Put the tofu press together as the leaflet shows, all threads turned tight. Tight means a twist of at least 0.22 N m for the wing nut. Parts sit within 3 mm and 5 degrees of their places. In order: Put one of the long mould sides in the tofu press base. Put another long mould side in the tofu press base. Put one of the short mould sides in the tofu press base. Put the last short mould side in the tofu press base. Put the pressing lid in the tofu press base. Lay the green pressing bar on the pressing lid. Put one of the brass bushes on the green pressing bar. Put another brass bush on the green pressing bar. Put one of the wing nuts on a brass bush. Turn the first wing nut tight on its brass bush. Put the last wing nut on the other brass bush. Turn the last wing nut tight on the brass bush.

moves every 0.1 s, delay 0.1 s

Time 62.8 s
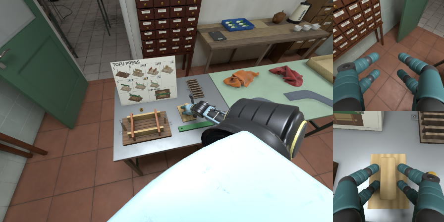C555 R537674381484579559597500526032t519476631i519524631m481525631r481475631e585600290 L344588243440562551564500577034t519525631i519475631m481475631r481525631e418596166 E458555

hold
Re494507492
Re486514484
Re478520478
Re473521476
Re477517481
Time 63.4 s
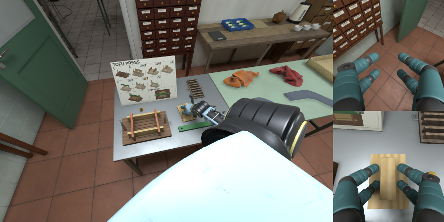C555 R537673381484579559597500526032t519476631i519524631m481525631r481475631e582603287 L344588243440562551564500577034t519525631i519475631m481475631r481525631e418596166 E458555

hold
hold
hold
hold
hold
Rt500504500i500496500m500496500r500505500
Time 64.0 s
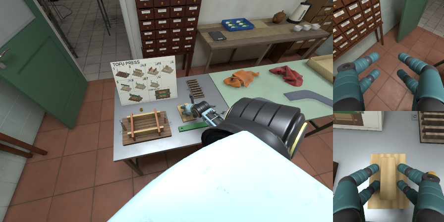C555 R537674381484579559597500526032t519476631i519524631m481525631r481475631e576608282 L344588243440562551564500577034t519525631i519475631m481475631r481525631e418596166 E458555

hold
Rt500504500m500496500r500505500
Rt500504500i500496500m500496500r500505500
Rt500504500i500496500m500496500r500505500
Rt500499500i500501500m500496500r500500499
Rt500503499i500494498m500494498r500506498
Rt500508497i500486495m500487495r500514495
Rt500513495i500480492m500481492r500521492
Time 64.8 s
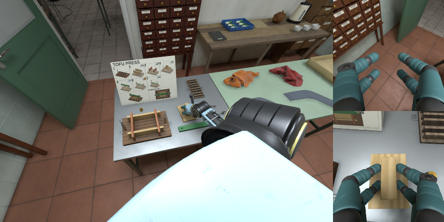C555 R537674381484579559597500526023t519481631i519520631m481519631r481481631e576608282 L344588243440562551564500577034t519525631i519475631m481475631r481525631e418596166 E458555

Ri500482493m500482493
R500494499
R500482499500499501500
R496465498501497501500
R490446495501493501500
R479433490501486500500
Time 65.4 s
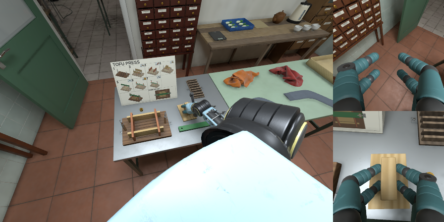C555 R536669381483579559596500527020t519482630i519519630m481519630r481482631e578607281 L344588243440562551564500577034t519525631i519475631m481475631r481525631e418596166 E458555

R467427484500478500500e531475513
R455429479500470500500
R445435475500463500500
R436445471500457500500
R430454469500453500500
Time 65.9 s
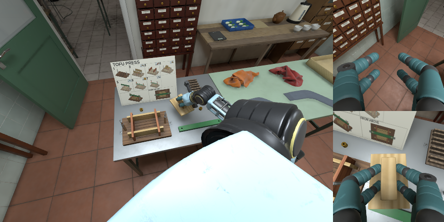C555 R525645376470578554587500549020t519482630i519519630m481519630r481482631e588598286 L344588243440562551564500577034t519525631i519475631m481475631r481525631e418596166 E458555

R425464467499450500500
R421474466499448500500
R421488466499447500500
R423505467500448501500
R431523471500453501500
